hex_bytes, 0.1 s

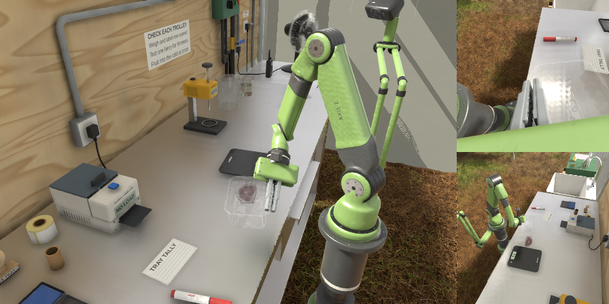R 101 564 657, -21 58 -79, -97 -22 10, 5. Camera 647, 0 50 86, 100 1 0

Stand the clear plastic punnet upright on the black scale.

75387F72C7247BF89EFAE
